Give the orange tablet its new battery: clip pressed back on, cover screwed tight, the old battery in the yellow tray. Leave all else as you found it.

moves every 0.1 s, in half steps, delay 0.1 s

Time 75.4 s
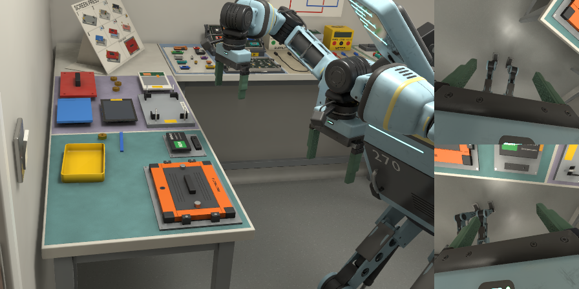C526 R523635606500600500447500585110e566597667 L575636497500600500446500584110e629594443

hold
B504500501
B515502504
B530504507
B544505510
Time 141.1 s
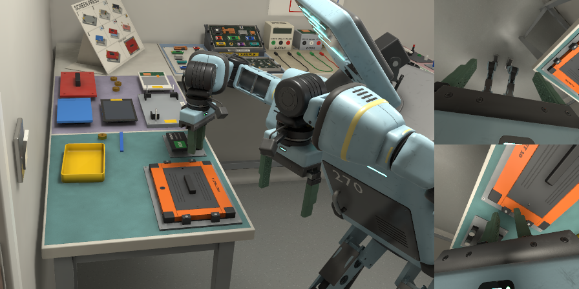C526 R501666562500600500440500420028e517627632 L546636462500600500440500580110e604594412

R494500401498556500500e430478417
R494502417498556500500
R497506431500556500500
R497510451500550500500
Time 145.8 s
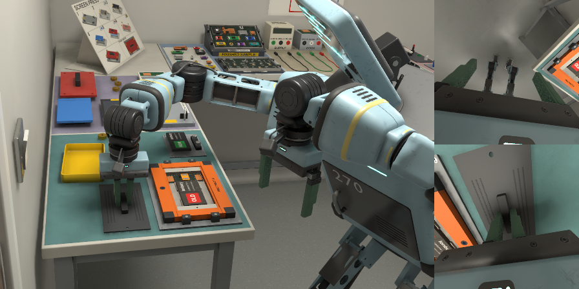C526 R460679516499600500403499475015e493623585 L546636462500600500440500580110e604594412

hold
hold
R500500500
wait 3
R500500500500500500510
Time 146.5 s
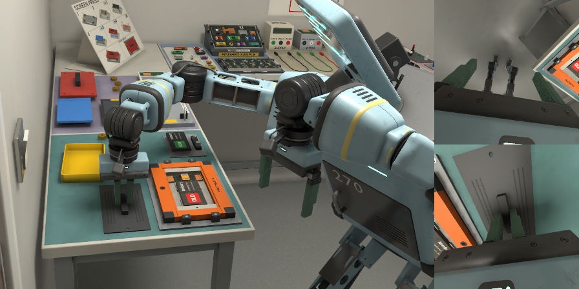C526 R460679516499600500403499475015e493623585 L546636462500600500440500580110e604594412

hold
hold
hold
R500496500
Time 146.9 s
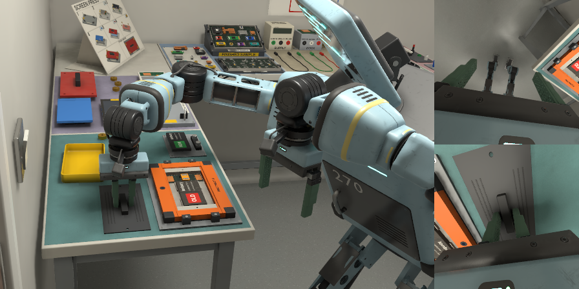C526 R460679516499600500403499475025e493623585 L546636462500600500440500580110e604594412

R500484500
R506468505
R519454516
R535450534500500500503
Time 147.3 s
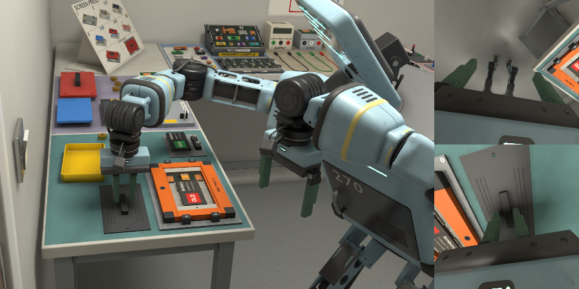C526 R462673517499600500403499475025e494620588 L546636462500600500440500580110e604594412

R557456554
R574468570e524500583
R583480578e531512591
R583492578
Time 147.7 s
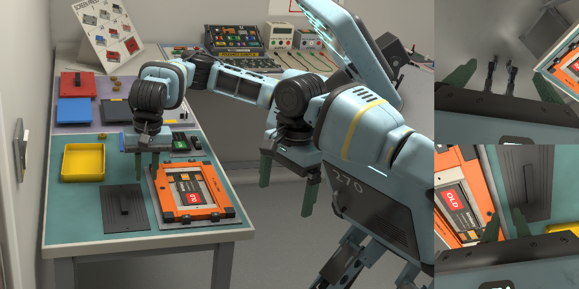C526 R479665533499600499403499475028e499619605 L546636462500600500440500580110e604594412

R577500572502502498500
R568506565
R557510554
R544516541
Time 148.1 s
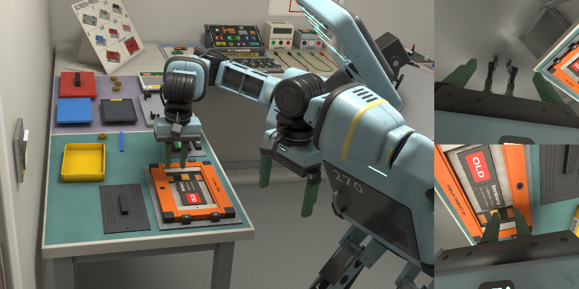C526 R492666545499600500403499476028e508622620 L546636462500600500440500580110e604594412

R528522525
R513522511
hold
hold
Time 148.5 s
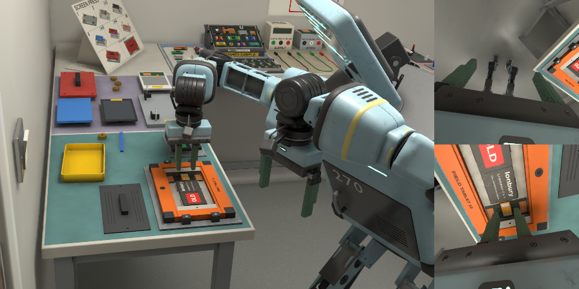C526 R496670549500600500403500476028e510624624 L546636462500600500440500580110e604594412

R500500500
hold
R500506502
R500518500500500498500
R502528500
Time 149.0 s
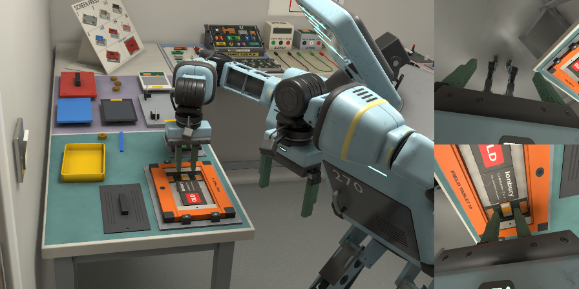C526 R496672549500600500403500476028e510624624 L546636462500600500440500580110e604594412

R502528500
R500522500
R500514500
R500506500
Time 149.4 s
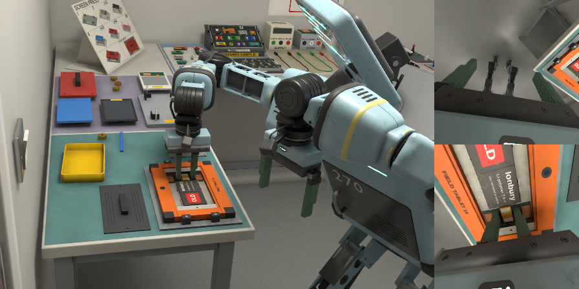C526 R496677549500600501403501476028e510625624 L546636462500600500440500580110e604594412

R500502500
R500500500498500500472
R500500500
hold
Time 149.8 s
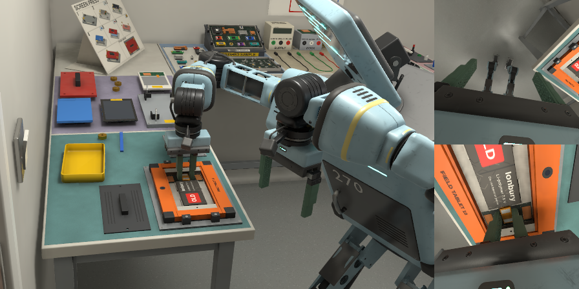C526 R496677549501600500403500476019e511625625 L546636462500600500440500580110e604594412

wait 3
R502496500
R502490500
R502482500
R500472500
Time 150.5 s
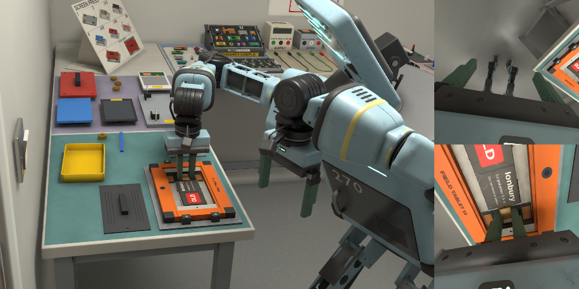C526 R496676549501600500403501476019e511625625 L546636462500600500440500580110e604594412

R490476497
R478486496
R467492493
R459498490e486502483
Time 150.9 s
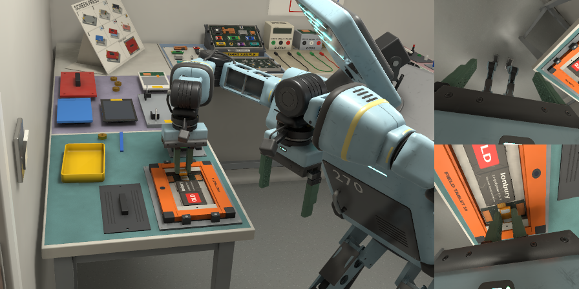C526 R492672548501600500403501476019e509623623 L546636462500600500440500580110e604594412

R457500488
R459500490
R465498490
R471500493
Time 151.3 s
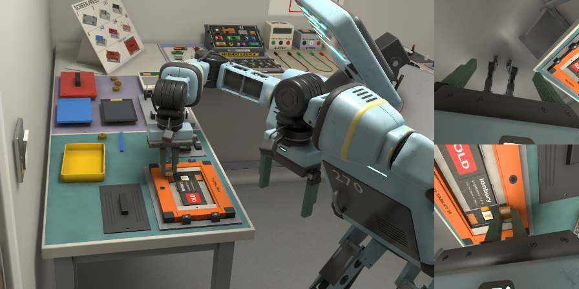C526 R483672546501600500403501476019e507623619 L546636462500600500440500580110e604594412

R477504494
R484506496
R492504499
hold
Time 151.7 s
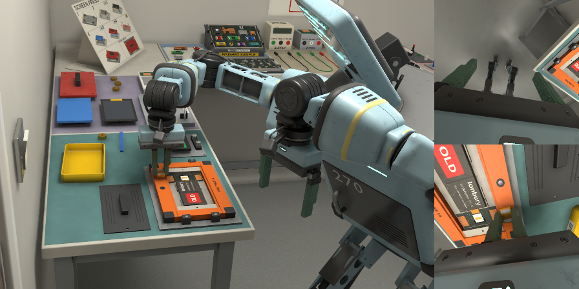C526 R479673545501600500403501476019e505623617 L546636462500600500440500580110e604594412

hold
R500506500502498500500
R500512498
R500510498
R500506500
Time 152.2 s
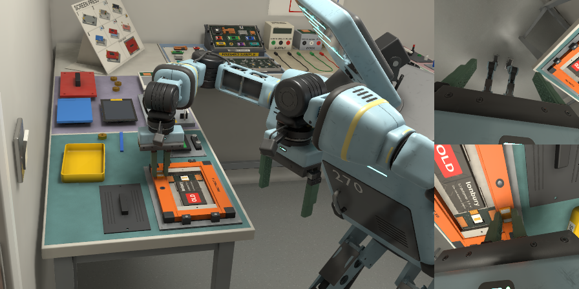C526 R479674545501600501403501475019e505623617 L546636462500600500440500580110e604594412

hold
hold
R500502500500500500510
R500502500500500500508
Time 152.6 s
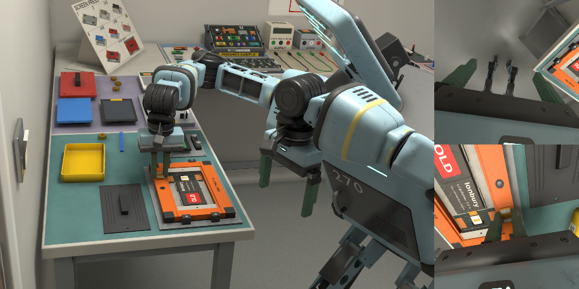C526 R479675545501600500403501475019e505623617 L546636462500600500440500580110e604594412

hold
hold
R500498500
R502486498
R507476495
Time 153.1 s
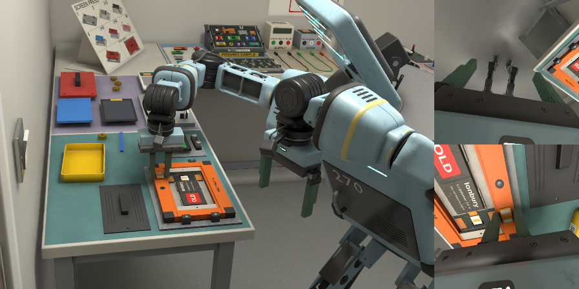C526 R479675545501600501403501475027e505623617 L546636462500600500440500580110e604594412

R524478484
R545486470500500500539
R560492460e488496481
R566494458e485496470
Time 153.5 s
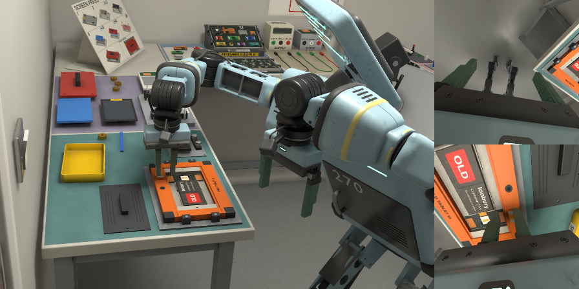C526 R486670540500600500403500475038e504621614 L546636462500600500440500580110e604594412

R562498462e485496470
R551500467e487494471
R534504477
R521506486
